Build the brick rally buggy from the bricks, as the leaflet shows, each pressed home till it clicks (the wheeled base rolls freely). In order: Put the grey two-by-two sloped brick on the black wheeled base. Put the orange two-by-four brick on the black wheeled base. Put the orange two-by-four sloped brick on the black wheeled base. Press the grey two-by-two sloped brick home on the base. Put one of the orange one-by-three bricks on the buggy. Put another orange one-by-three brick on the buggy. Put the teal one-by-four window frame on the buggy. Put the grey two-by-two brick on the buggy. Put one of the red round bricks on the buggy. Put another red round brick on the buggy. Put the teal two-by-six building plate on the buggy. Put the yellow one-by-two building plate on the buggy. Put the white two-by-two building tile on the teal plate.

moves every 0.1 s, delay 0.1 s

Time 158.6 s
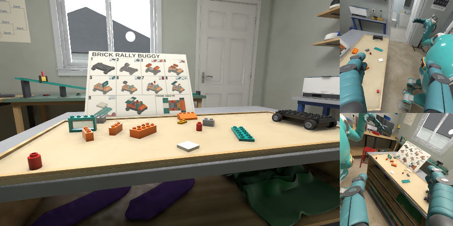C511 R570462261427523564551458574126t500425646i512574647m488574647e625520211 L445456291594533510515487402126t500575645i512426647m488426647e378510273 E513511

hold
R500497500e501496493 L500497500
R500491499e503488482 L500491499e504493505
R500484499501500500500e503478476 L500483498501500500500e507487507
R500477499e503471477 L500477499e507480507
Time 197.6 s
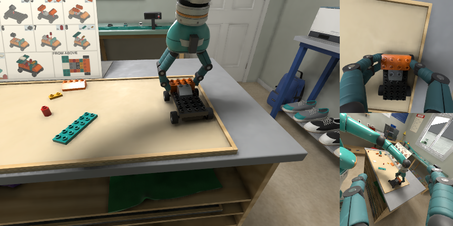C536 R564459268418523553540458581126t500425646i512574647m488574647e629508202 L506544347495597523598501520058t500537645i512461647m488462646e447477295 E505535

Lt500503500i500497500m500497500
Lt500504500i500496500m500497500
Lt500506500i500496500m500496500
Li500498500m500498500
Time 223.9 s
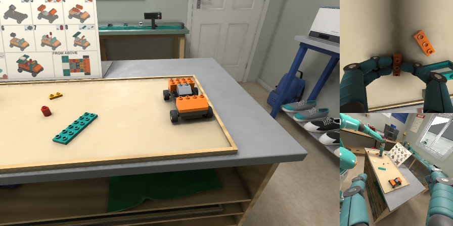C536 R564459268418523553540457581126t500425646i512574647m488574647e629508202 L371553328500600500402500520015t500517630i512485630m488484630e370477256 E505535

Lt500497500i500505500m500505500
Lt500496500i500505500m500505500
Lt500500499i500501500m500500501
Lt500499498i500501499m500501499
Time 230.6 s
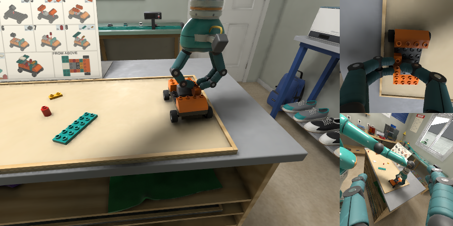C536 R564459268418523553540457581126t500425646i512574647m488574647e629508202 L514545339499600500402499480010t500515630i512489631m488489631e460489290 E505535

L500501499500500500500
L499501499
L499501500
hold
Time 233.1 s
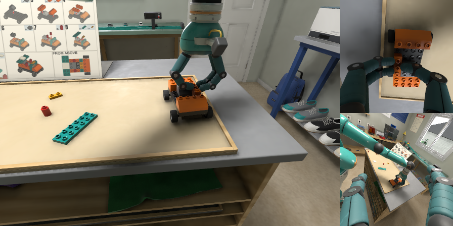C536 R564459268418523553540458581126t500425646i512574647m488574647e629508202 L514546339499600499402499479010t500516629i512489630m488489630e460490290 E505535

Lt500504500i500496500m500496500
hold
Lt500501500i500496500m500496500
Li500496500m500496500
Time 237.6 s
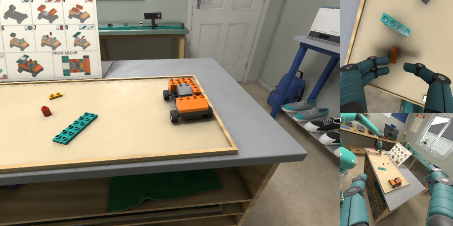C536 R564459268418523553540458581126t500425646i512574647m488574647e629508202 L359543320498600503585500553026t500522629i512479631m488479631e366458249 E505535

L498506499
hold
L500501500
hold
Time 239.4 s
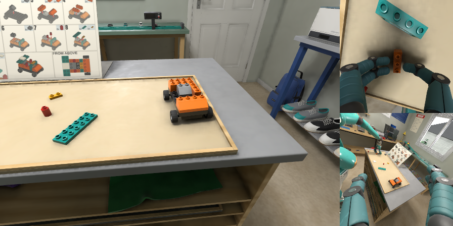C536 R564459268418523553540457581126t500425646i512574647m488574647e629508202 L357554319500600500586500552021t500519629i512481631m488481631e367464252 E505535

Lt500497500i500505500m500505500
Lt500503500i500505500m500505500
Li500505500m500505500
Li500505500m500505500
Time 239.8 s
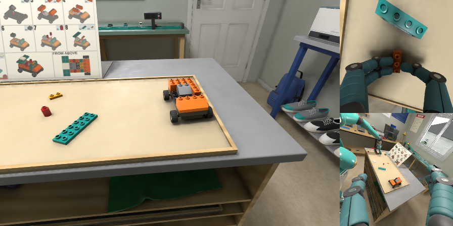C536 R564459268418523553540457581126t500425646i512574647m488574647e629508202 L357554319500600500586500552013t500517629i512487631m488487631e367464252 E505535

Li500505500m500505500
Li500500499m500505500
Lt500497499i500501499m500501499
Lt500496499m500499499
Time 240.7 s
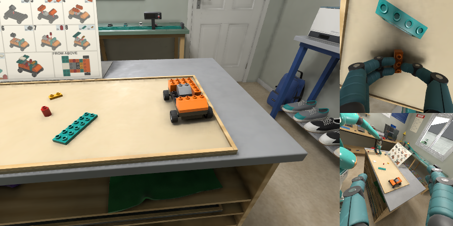C536 R564459268418523553540458581126t500425646i512574647m488574647e629509202 L357553319500600500586500552011t500517629i512490630m488490630e367464252 E505535

L500496500
L502488500501500501500
L505479501504500502500
L511476501508501505500
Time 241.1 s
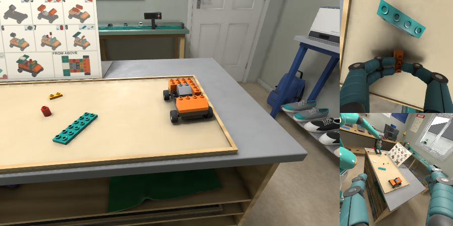C536 R564459268418523553540458581126t500425646i512574647m488574647e629508202 L357551319500600501586500552010t500517629i512490630m488490630e367462251 E505535

L519479501512501508500
L527485501515502509500
L532489502516502508500
L537492503517503507500
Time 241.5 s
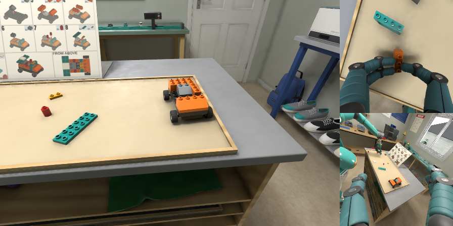C536 R564459268418523553540457581126t500425646i512574647m488574647e629508202 L365542320489598517587501550010t500517629i512490630m488490630e364454243 E505535

L540494503517503506500
L545495503518504504500
L548495503517504503500e500501503
L551496507516504500500e504507513
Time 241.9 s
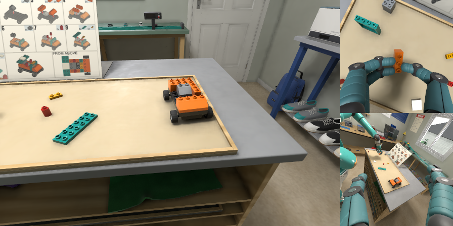C536 R564459268418523553540458581126t500425646i512574647m488574647e629508202 L382539322482589541589497546010t500517629i512490630m488490630e363452240 E505535

L551496514515505498500
L551497518514506496500
L553500520511506495500
L556498520508507493500
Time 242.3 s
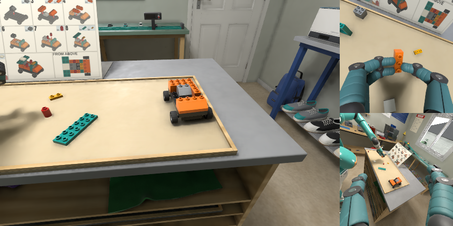C536 R564460268418523553540457581126t500425646i512574647m488574647e628509202 L404538327487578561592487537010t500517629i512490630m488490630e365457246 E505535

L558498515504507492500
L560498508502507491500e516516528
L560499503500507491500e517514527
L559499497497507492500e519514525
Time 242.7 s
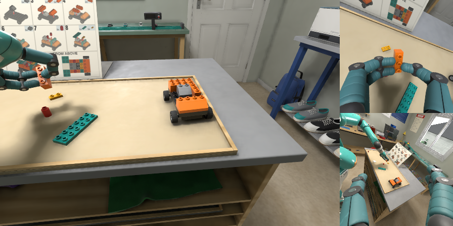C536 R564459268418523553540458581126t500425646i512574647m488574647e629509202 L430537334502573568593474526010t500517630i512490630m488490630e371466258 E505535

L558497490495507493500t500497499m500501500e520511524
L556500489492507494500e524508527
L555501496488507495500
L553498504486507497500
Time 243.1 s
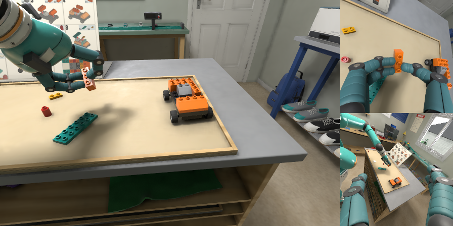C536 R564459268418523553540458581126t500425646i512574647m488574647e629508202 L459537331518579559592465519010t500517630i512490630m488490631e383471274 E505535

L552499506485506499500
L549501506484505501500
L545501506483505503500
L541500506483505504500
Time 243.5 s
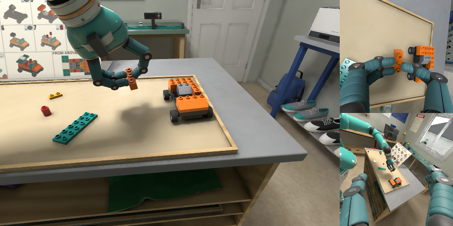C536 R564459268418523553540457581126t500425646i512574647m488574647e629508202 L481537333523590538593468519010t500517630i512490630m488490631e403472287 E505535

L536501505483504505500
L531502505484504506500
L524502504486503506500
L517502503489502505500
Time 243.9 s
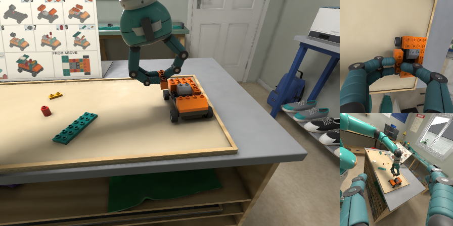C536 R564459268418523553540457581126t500425646i512574647m488574647e629508202 L495538335519597515596478519010t500517630i512490630m488490631e418472293 E505535

L510503501492501504500
L506503501495500503500
L502503501
hold
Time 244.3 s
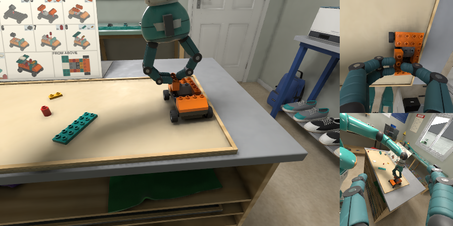C536 R564459268418523553540457581126t500425646i512574647m488574647e629508202 L500539336513599502597487520010t500517630i512490630m488490631e430472295 E505535

L500501500
hold
hold
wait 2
L500503500498499499500
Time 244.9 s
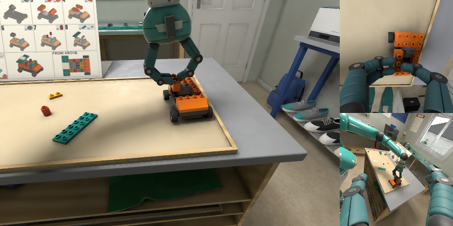C536 R564459268418523553540457581126t500425646i512574647m488574647e629508202 L501539336513599502597487520010t500517630i512490630m488490631e431472295 E505535

L501507500497499498500
L501510500
L501511501
L500509501
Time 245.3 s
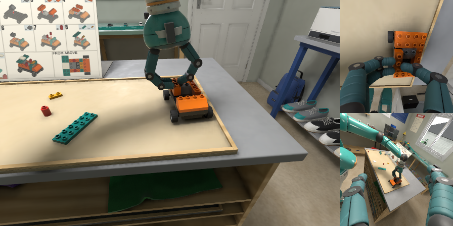C536 R564459268418523553540458581126t500425646i512574647m488574647e629508202 L501542336515599499597486521010t500517630i512490630m488490631e431474295 E505535

L500505501
L500502500
hold
hold
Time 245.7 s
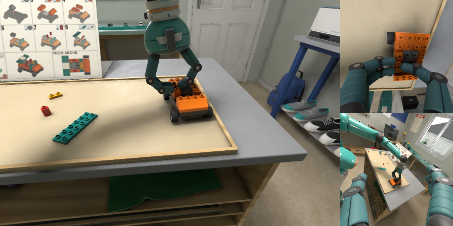C536 R564459268418523553540457581126t500425646i512574647m488574647e629508202 L501544336515599499597486521010t500517630i512490630m488490631e432476295 E505535

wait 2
L501500501500499499500
hold
L500501501500499500500
hold
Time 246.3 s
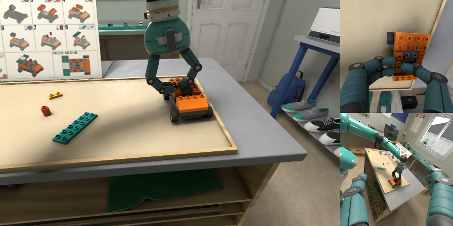C536 R564459268418523553540457581126t500425646i512574647m488574647e629508202 L501544336515599500596485522010t500517630i512490630m488490631e432476295 E505535

L500501500
L500501500
hold
L501501500
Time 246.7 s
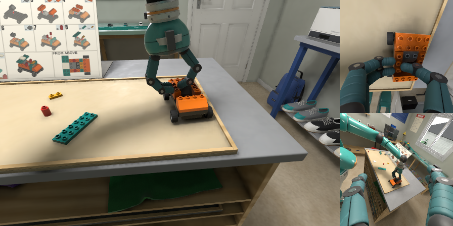C536 R564459268418523553540457581126t500425646i512574647m488574647e629508202 L501545336515599500596485523010t500517630i512490630m488490631e432476295 E505535

hold
hold
L500502500
hold
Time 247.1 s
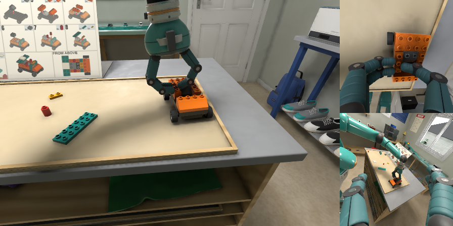C536 R564459268418523553540457581126t500425646i512574647m488574647e629508202 L501545336515599500596485523010t500517630i512490630m488490631e432476295 E505535

L500501500
hold
hold
hold
hold
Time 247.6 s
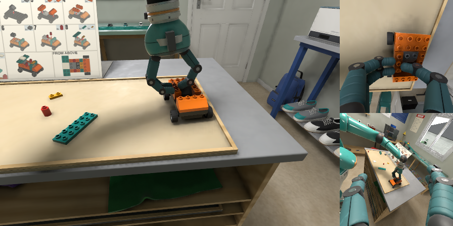C536 R564459268418523553540458581126t500425646i512574647m488574647e629508202 L501545336515599500596485523010t500517630i512490630m488490630e432476295 E505535

hold
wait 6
L500503500
L500505500
L500507500
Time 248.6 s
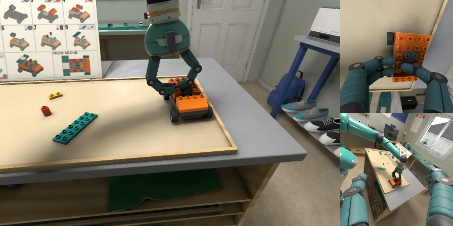C536 R564459268418523553540457581126t500425646i512574647m488574647e629508202 L501545337515599500596485523010t500517630i512490630m488490630e432476295 E505535

L500508500
L500507500
L500508499
L499508499
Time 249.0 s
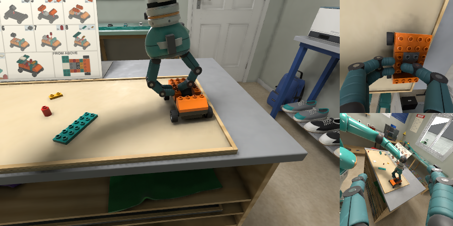C536 R564459268418523553540457581126t500425646i512574647m488574647e629508202 L502546337515599500596485522010t500517629i512489630m488489631e432477295 E505535

L499508499
L499508500
hold
hold
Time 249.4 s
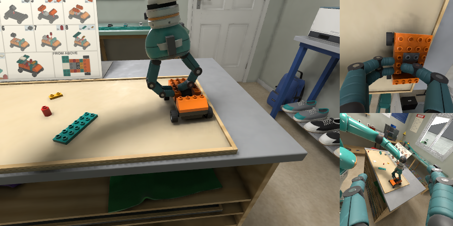C535 R564459268418523553540458581126t500425646i512574647m488574647e629508202 L502547337516599500596485522011t500517628i512489630m488489631e432478295 E505535

hold
hold
hold
hold
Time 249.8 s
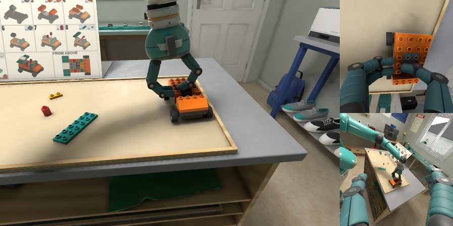C536 R564459268418523553540458581126t500425646i512574647m488574647e629508202 L502547337516599500596485522011t500517628i512489630m488489631e432478295 E505535

hold
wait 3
L499503500
L499501500t500499501
L499500500i500501500m500501500
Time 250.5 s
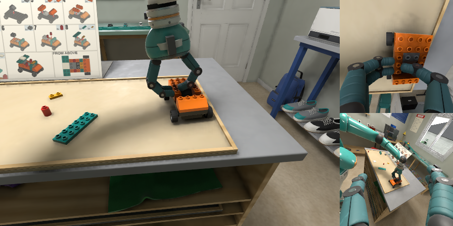C536 R564459268418523553540458581126t500425646i512574647m488574647e629508202 L502547337515599500596485522011t500517628i512489630m488489631e432477295 E505535

Lt500501500i500499500m500499500
Lt500502499i500497500m500497500
Lt500504500i500496500m500496500
hold
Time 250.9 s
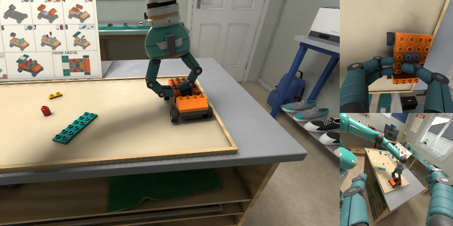C536 R564459268418523553540457581126t500425646i512574647m488574647e629508202 L501547336515599500596485522014t500518628i512488630m488487631e432477295 E505535

Lt500502500
Lt500499501i500497500m500496500
Li500497500m500497499
hold
